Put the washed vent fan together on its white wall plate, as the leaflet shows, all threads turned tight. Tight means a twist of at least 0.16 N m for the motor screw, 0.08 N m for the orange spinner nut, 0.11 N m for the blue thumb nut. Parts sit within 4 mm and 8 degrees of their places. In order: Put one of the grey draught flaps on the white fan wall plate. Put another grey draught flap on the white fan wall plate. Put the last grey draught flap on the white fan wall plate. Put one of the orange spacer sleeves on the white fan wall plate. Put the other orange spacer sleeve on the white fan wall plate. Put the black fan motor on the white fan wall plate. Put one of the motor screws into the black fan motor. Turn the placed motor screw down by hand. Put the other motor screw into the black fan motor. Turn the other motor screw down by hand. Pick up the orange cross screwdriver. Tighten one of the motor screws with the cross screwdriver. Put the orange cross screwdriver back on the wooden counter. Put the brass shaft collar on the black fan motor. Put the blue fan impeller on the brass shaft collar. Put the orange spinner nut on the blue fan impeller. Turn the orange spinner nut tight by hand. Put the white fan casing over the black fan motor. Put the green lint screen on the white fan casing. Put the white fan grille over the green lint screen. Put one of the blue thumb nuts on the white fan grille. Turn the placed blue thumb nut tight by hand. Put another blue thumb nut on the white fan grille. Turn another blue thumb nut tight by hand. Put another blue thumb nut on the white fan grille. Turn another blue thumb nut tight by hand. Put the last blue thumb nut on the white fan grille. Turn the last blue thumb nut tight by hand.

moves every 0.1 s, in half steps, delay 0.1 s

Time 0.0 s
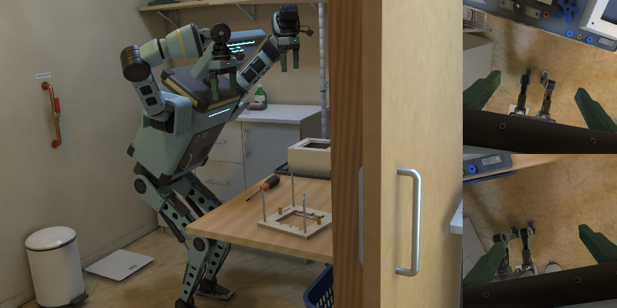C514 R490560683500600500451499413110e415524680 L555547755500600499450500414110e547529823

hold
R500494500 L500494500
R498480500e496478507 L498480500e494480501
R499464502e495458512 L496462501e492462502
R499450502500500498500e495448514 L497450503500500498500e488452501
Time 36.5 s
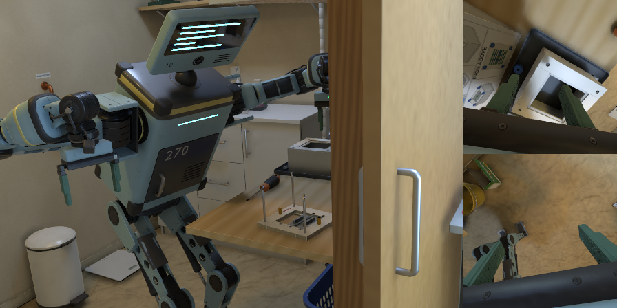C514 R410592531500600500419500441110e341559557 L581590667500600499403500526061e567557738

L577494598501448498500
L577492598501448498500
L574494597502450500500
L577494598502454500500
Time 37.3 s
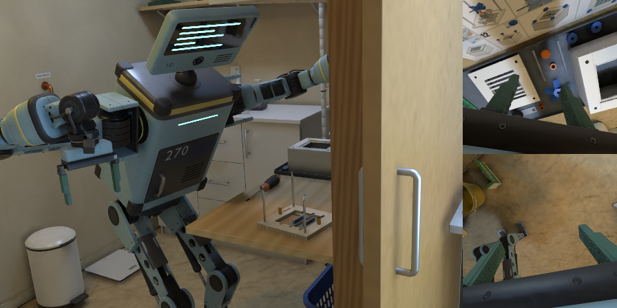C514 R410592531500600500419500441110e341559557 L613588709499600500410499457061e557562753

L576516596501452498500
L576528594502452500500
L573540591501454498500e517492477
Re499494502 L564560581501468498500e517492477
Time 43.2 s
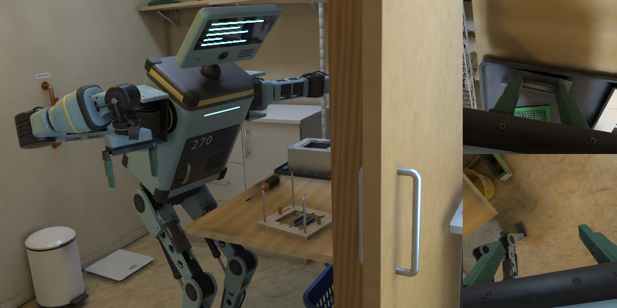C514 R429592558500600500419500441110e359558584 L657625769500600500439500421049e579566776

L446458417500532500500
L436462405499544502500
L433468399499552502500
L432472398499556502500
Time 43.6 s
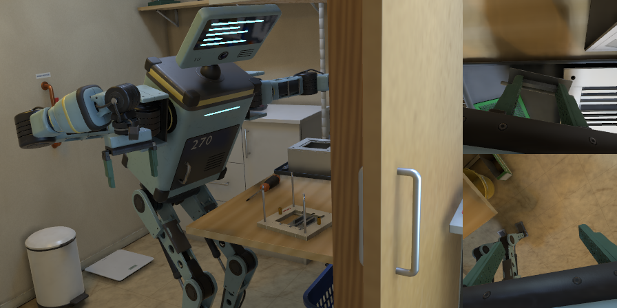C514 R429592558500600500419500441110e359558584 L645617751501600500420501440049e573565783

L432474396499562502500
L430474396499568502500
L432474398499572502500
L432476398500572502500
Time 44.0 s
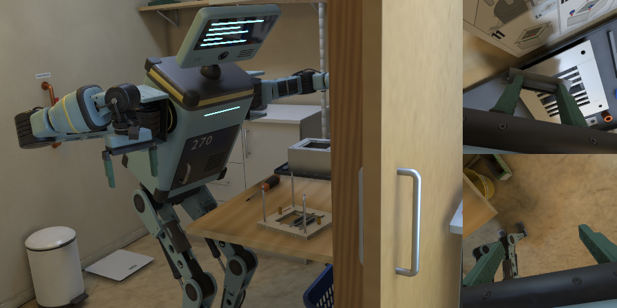C514 R429592558500600500419500441110e359558584 L632611732501600500403501476049e573564783

L432476394500576502500
Re500500502 L430476396499578502500e529490462
L432476398499580502500e532486455
L433474399498580500500e536484445
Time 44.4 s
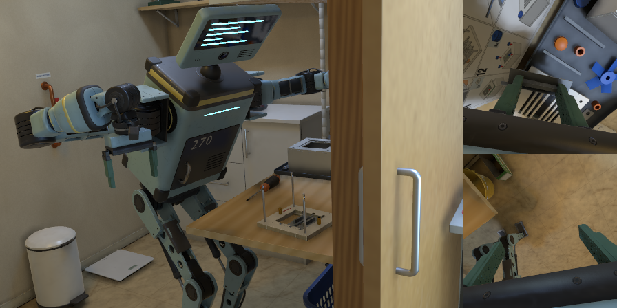C514 R429592558500600500419500441110e359558584 L617606711500600500405500531049e579563776

L432476396500582502500
L432476398500582502500
L432478398499580502500
L432476398498580500500e534482415
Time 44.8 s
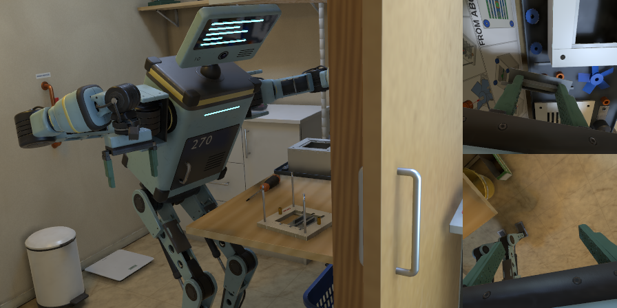C514 R429592558500600500419500441110e359558584 L601600686500600501446500584049e589560758

L432476398498578500500e531478405
L432474398500578500500e522476399
L433476399500574502500
L432476398498572500500
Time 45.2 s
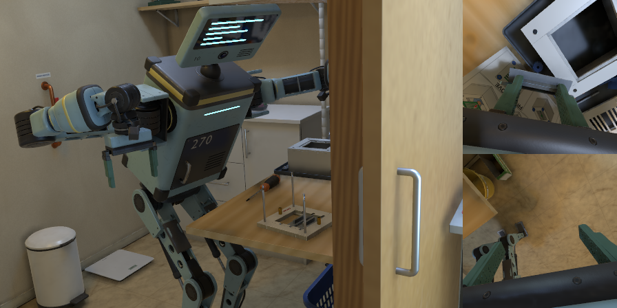C514 R429592558500600500419500441110e360558584 L587595664500600501501499600049e594555737

L432476398498568500500
L433478399500564500500
L432480398500560500500e483480387
L432482398498556500500e473478387
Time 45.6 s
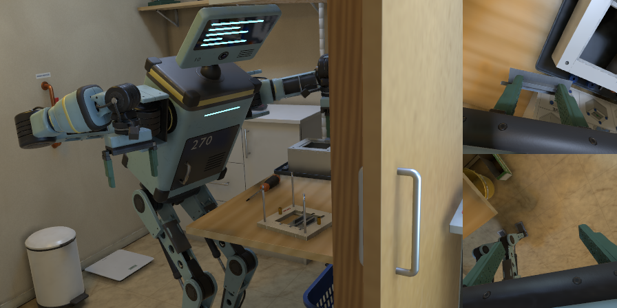C514 R429592558500600500419500441110e360558584 L572590643500600501549499587049e592551712

L432484398498550500500
L435490401498542500500
L442502412498530500500
L453514429498520500500
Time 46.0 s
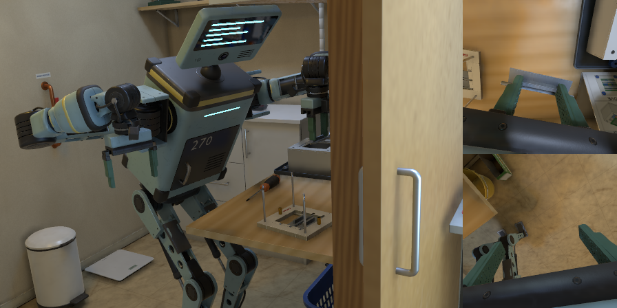C514 R429592558500600500419500441110e360558584 L559587624500600500574500567049e586549694

L474512461
L493504487
hold
hold
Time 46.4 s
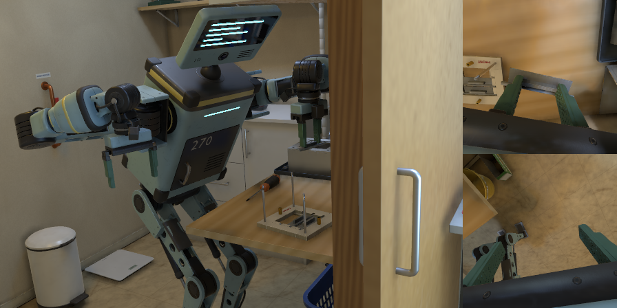C514 R429592558500600500419500441110e360558584 L552589614500600500580500560049e582550684

hold
B500497501
B501493502
B502489504
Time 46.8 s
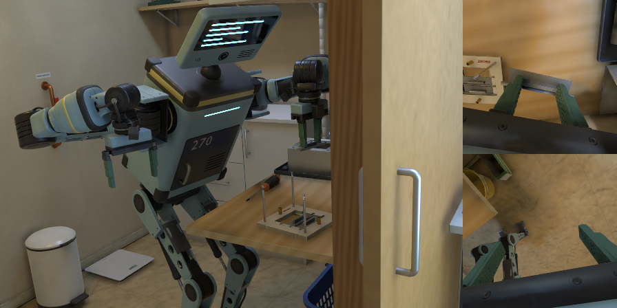C514 R429592558500600500419500441110e359558584 L553589614500600500580500560049e581550684

B503485505
B503481506
B503477507
B504473509
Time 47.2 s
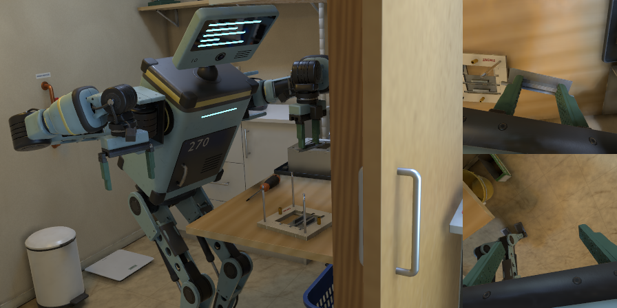C514 R427592551500600500420500439110e357558574 L550589609500600500579500562049e577550679

B505470511
B505468511
B506466512
B506464512
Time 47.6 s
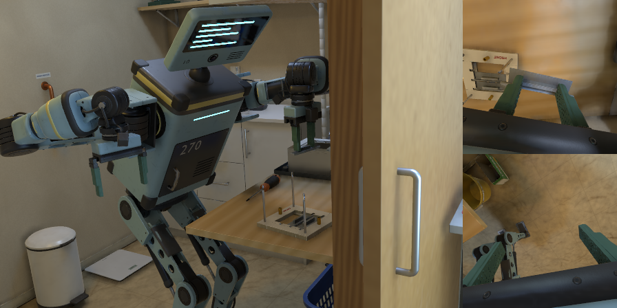C514 R425592541500600500422500437110e354558564 L546589602500600500577500564049e571550674

B506462513
B506462513
B506462513
B506462513
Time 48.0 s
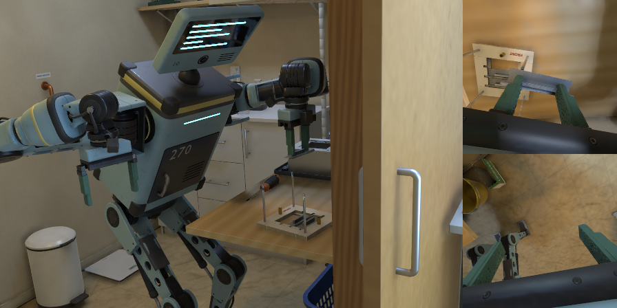C514 R421592524500600500425500434110e349558542 L539589591500600500574500567049e561550662

B506463513
B506464512
B505466511
B505469510
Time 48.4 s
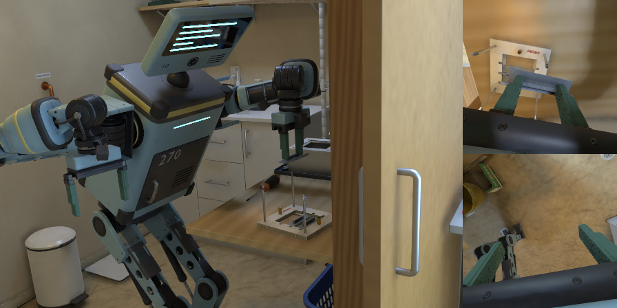C514 R419592510500600500427500431110e346558525 L534589581500600500572500570049e553550653

B505472510
B504475509
B503478508
B503482506
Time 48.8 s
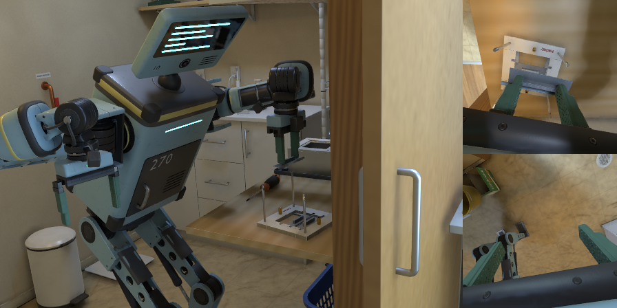C514 R417592499500600500429500429110e344558513 L531589573500600500570500572049e548550647

B502486504
B501491503
B501495502
hold
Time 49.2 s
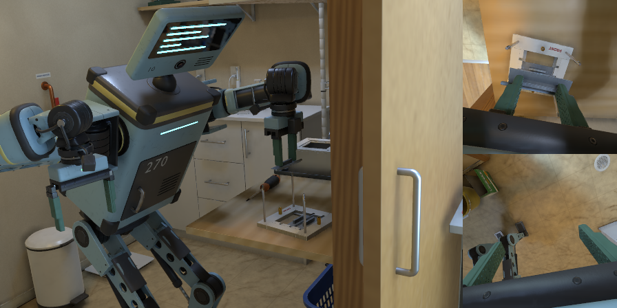C514 R416592494500600500430500428110e344558508 L529589569500600500569500573049e546550644

hold
hold
hold
hold
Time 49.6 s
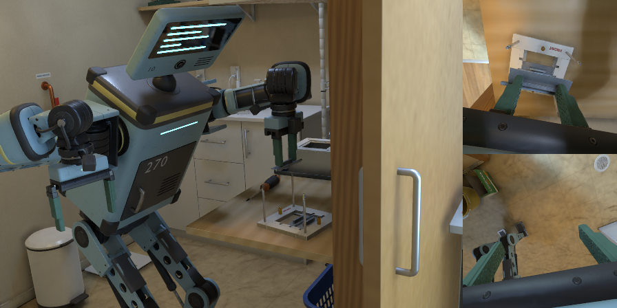C514 R417592494500600500430500428110e344558508 L529589570500600500569500573049e546550644

hold
hold
L500530500
L502564500
L502596500
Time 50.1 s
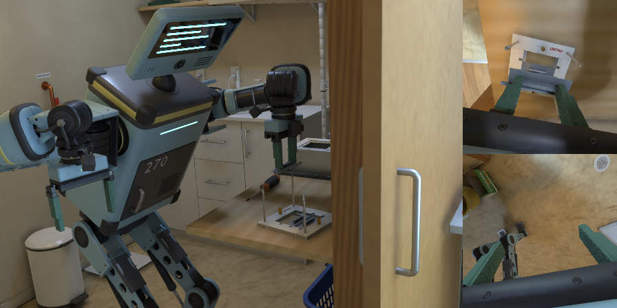C514 R416592494500600500430500428110e344558508 L529596569500600500569500573049e547553644

L504606499
L502606501
L502590501
L500570500500498500500
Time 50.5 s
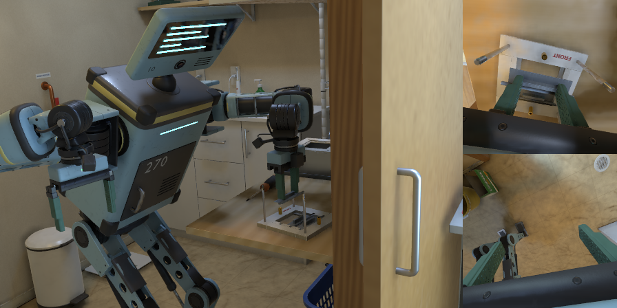C514 R417592494500600500430500428110e344558508 L530617569500600500569500573049e548565645

L500552500
L500528498
hold
hold
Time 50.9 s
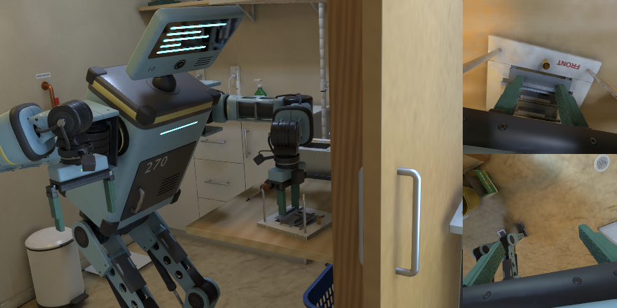C514 R417592494500600500430500428110e344558508 L530624569500600500568500573049e548569645

hold
L500502500
L502506501
L502508501
L500508500
L500508500
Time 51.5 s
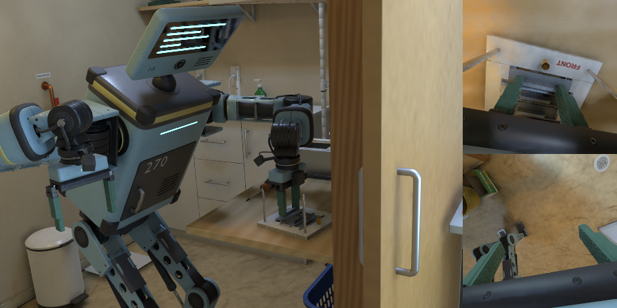C514 R417592494500600500430500428110e344558508 L530625569500600500568500573049e548569645

L500508500
L500506500
hold
hold
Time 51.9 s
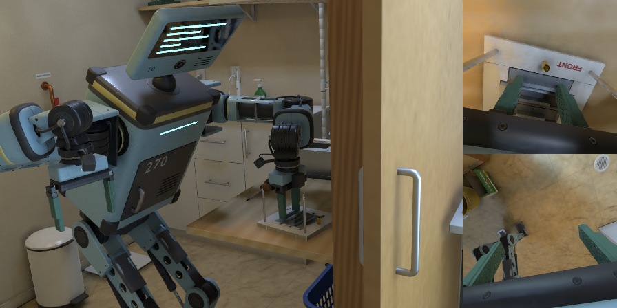C514 R417592494500600500430500428110e344558508 L530627569500600500568500573049e548570645

hold
L500504500
L500510500
hold
hold
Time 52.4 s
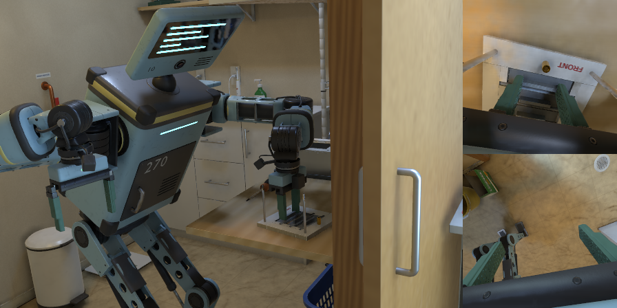C514 R417592494500600500430500428110e344558508 L530628569500600500568500573049e548571645

hold
L500500500500502500510
L500500500500502500508
L500500500500500500500
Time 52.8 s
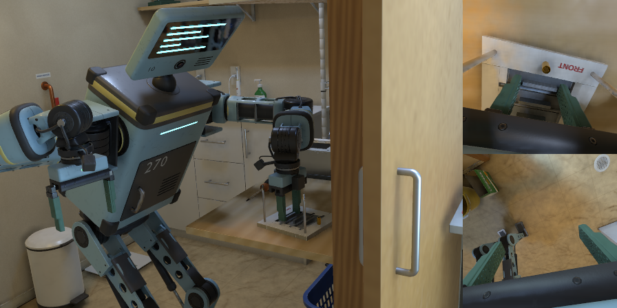C514 R417592494500600500430500428110e344558508 L530628569500600500569500573059e548571645

hold
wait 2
L500492500
L500478500
L500444500
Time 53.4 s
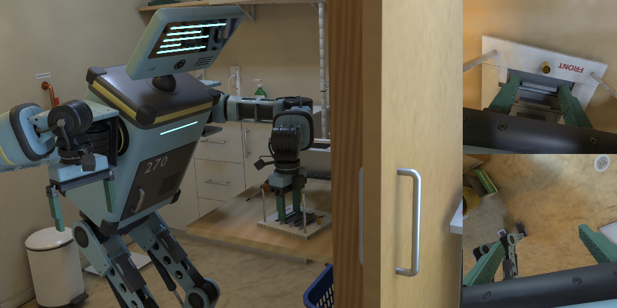C514 R417592494500600500430500428110e344558508 L530628569500600500568500573057e548570645

L502412500
L506388507500496500500e501438506
L511386520500490500474e503432518
L525408549500484500500e510448549
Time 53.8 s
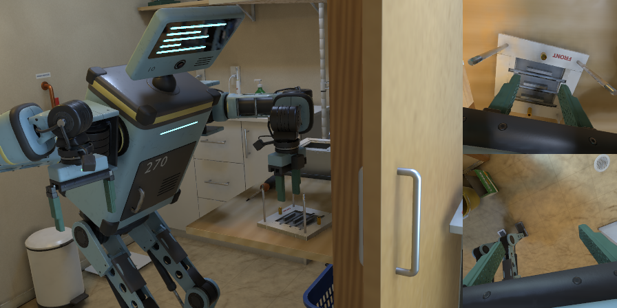C514 R417592494500600500430500428110e344558508 L531611570500600500568500574057e548561645

Re500500500 L541438580500480500500e518472580
L551474603500478502500
L555496612502476501500
L557500611502474500500
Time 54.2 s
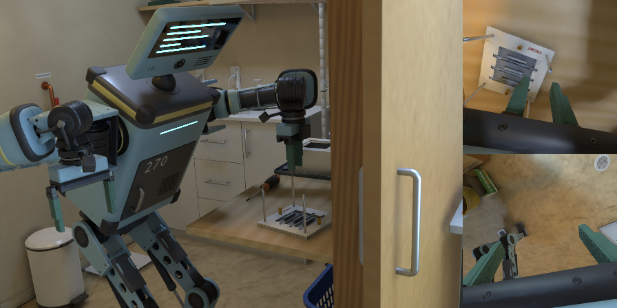C514 R417593494500600500430500428110e344558508 L538597585500600499557501582031e552555661

L558506613502470500500
L556506614500468500500
L555504610500468500500
L557504609502468501500e479502602
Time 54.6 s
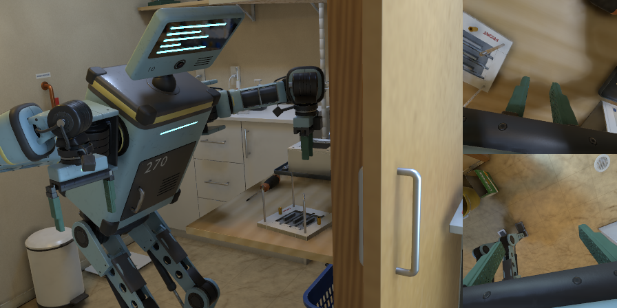C514 R417592494500600500430500428110e344558508 L552597612500600499535501594031e551558692

L557504609502468501500
L555504612500468500500
L555504612500466500500
L555504612502466500500
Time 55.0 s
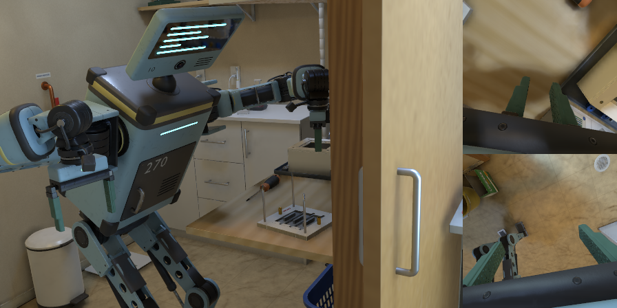C514 R417592494500600500430500428110e344558508 L563598633500600499515501599031e546559707

L557504611502468500500
L557504609500468500500
L557504611500468500500
L555506612502470500500
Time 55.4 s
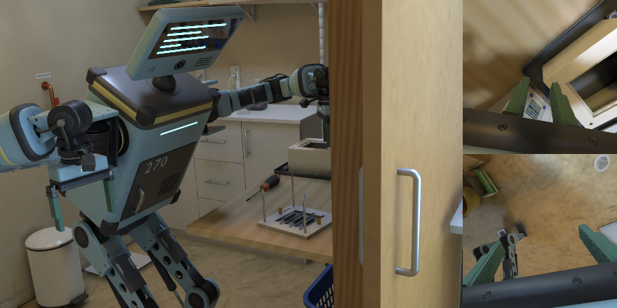C514 R417592494500600500430500428110e344558508 L577599660500600499487501599031e536562726

L555504612502472500500
L558504613502474500500
L557506611502476500500
L554516608501478498500
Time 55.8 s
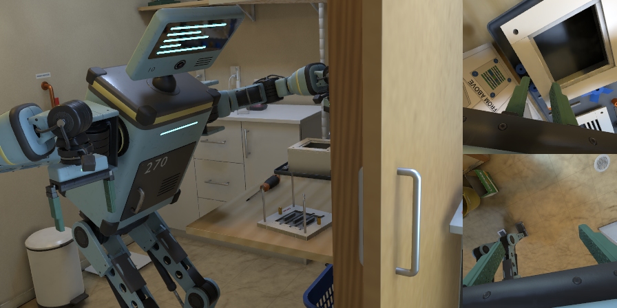C514 R417592494500600500430500428110e344558508 L587600681499600499469500595031e531563731

L553528602500480498500
L540556576500486500500
L527582551
L513584526501498498500
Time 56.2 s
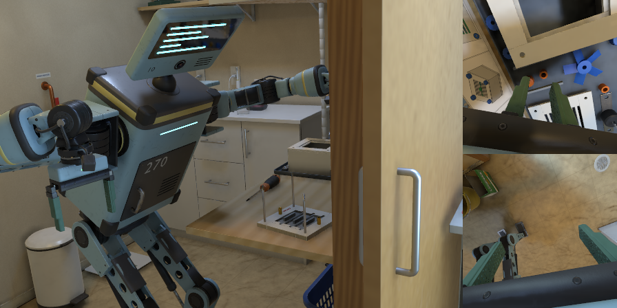C514 R417592494500600500430500428110e344558508 L599609703499600499455500589031e529565734

L504568507
L500538500
hold
L500502498
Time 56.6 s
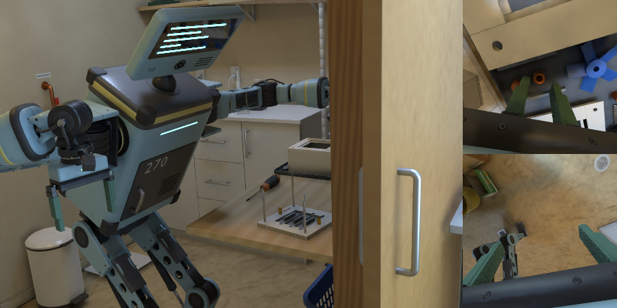C514 R417592494500600500430500428110e344558508 L600621705500600499455500589031e528567734

hold
L500502500
L500516500
L501530498
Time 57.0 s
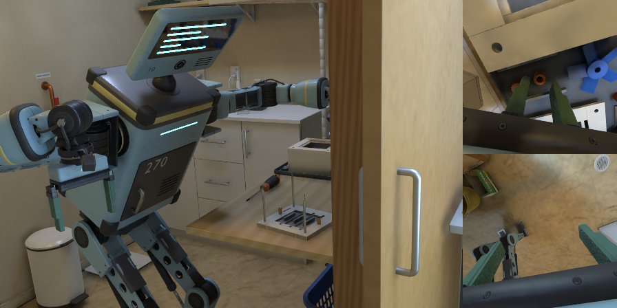C514 R417592494500600500430500428110e344558508 L600621705500600499455501589031e528567734

L501534498
L500530500
L500518500
L500506500
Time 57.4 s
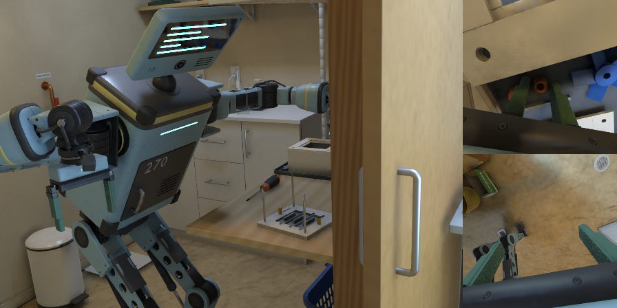C514 R417592494500600500430500428110e344558508 L600628705500600500455500589031e528568734

hold
L500500500500500500469
hold
hold
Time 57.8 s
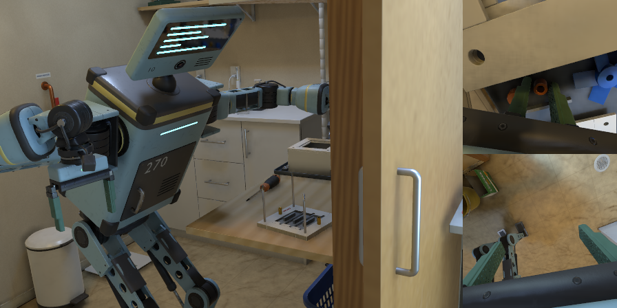C514 R417592494500600500430500428110e344558508 L600628705500600500455500589020e528568734

hold
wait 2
L500492500
L500478498
L497446495
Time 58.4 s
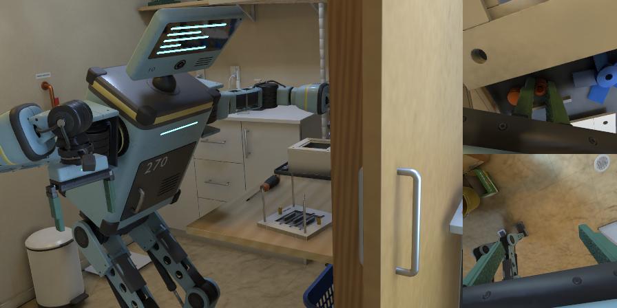C514 R417592494500600500430500428110e344558508 L600626705500600499455501589017e528567734

L493414487
L483396473
L473394457
L459406438500500502500
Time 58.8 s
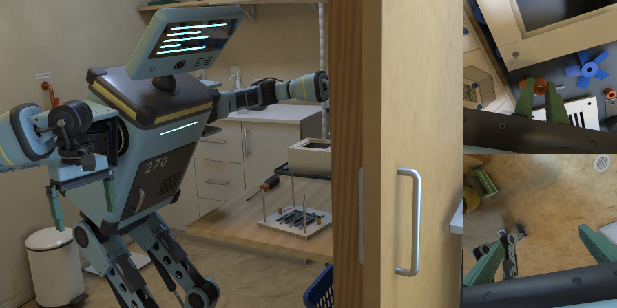C514 R417592494500600500430500428110e344558508 L597609701501600499455501589017e528566734

L449422420
L439442408500502502500
L434460403500504502500
Re500502500 L431474398500510502500e519490479
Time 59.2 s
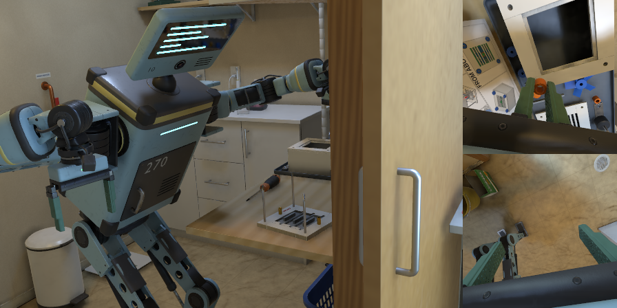C514 R417592494500600500430500428110e344558508 L586594684500600500456500590017e530564733

L432484396499514502500e524490473
L430494394499518502500e528494466
L430502394499520502500e533496459
L430506394498522500500e537496449
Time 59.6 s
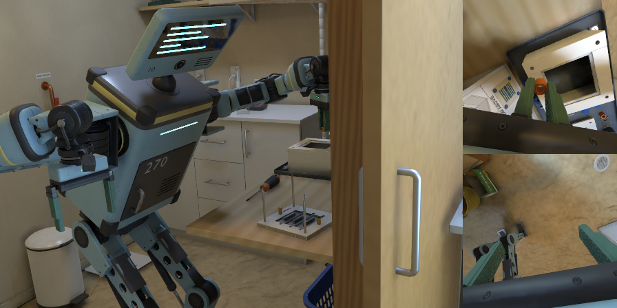C514 R417592494500600500430500428110e344559508 L571590662500600500466500594017e535562727

L430510394498524500500e539496443
L430512394500524502500e542496431
L430510396500524502500e542492421
L430510396498526500500
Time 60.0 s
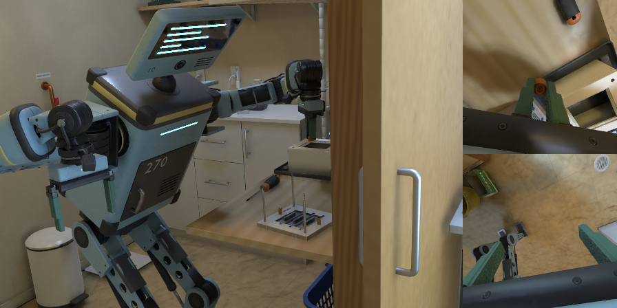C514 R417592494500600500430500428110e344559508 L554593637500600501485499599017e545560710

L431510398498528500500
L430512396498528500500
L432510396498528500500
L430510396500528500500e517478388
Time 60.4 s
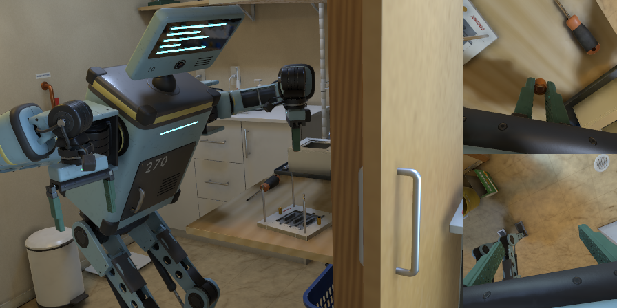C514 R417592494500600500430500428110e344559508 L541595618500600500503500600017e551560695

L432510396500528500500e509470388
Re498500500 L436512395498528500500e502480386
L444516395498526500500e491494383
L462524390498526500500
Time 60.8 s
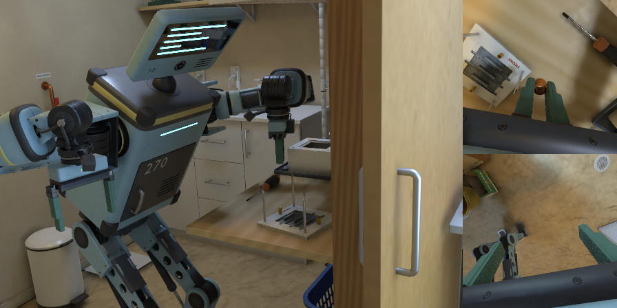C514 R417592494500600500430500428110e344559508 L527597595500600500524500597017e553556670

L483538385498526500500
L513546391498524500500
L543552400498522500500
L569556414500520500500
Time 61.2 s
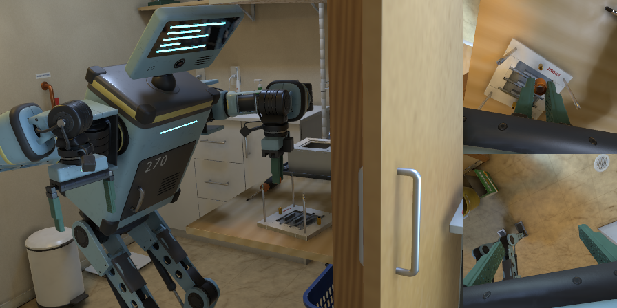C514 R417592494500600500430500428110e344558508 L525605572499600500541500591017e549559647

L583556429500518498500
L581550444498514499500
L575544454498512499500
L560534468498508499500
